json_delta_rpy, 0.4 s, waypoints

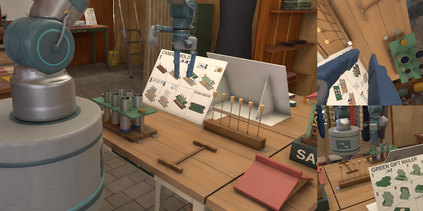R 525 301 237, -1 0 -100, -95 30 1, 30. Base. Camera 60 -791 522, 31 89 -33, 95 -32 3

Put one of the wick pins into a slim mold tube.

{"arm": {"position": {"x": 140.3, "y": -68.2, "z": -27.9}, "rotation": {"roll": 0.0, "pitch": -0.7, "yaw": 1.5}}}
